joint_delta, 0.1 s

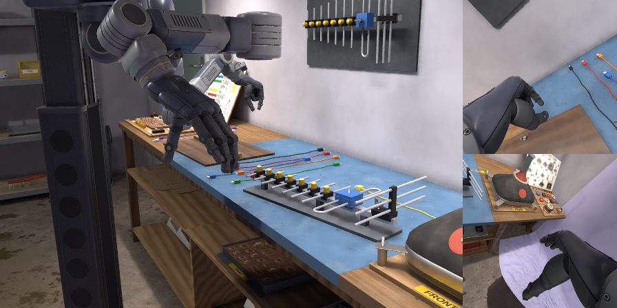R joints 5 88 87 124 -55 -104 -103, 291 -459 264, 0 0 -100, 94 -34 0, 96, tips 15 -12 123, 21 106 124, 4 106 125, -13 107 122, -28 104 102. L joints 84 35 -21 90 32 -84 -19, 339 629 184, 10 1 -99, -81 -58 -9, 5, tips 16 -32 124, 15 -61 126, 7 -44 74, -10 -40 66, -21 -39 60. Torso joints 581. Base. Camera 412 -1166 452, -9 96 -24, 100 9 -4

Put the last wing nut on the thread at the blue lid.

L524550525413522518440500t500500500i500500500m500500500r500500500l500500500 B500500500
